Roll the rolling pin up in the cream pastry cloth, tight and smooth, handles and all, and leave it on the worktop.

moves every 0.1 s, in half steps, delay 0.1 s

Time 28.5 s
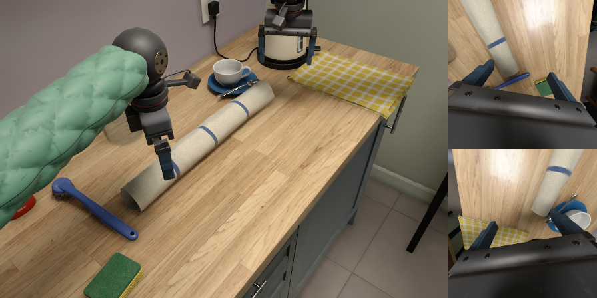C544 R532628460500600500402500519110e656577433 L461628377500600500533500405110e417575258

hold
hold
hold
hold
hold
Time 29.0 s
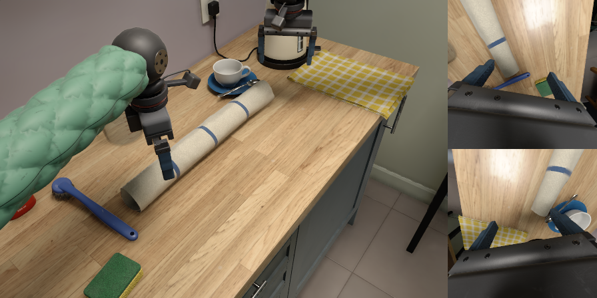C544 R532628460500600500402500519110e656577433 L461628377500600500533500405110e417575258

hold
hold
hold
hold
hold
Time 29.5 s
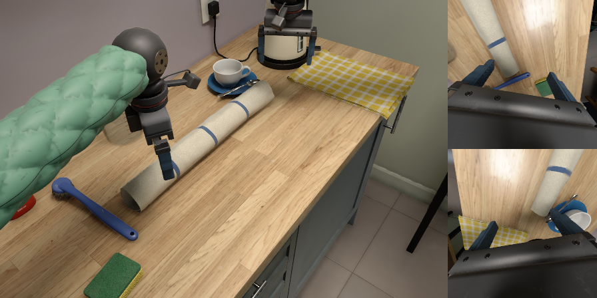C544 R532628460500600500402500519110e656577433 L461628377500600500533500405110e417575258

done
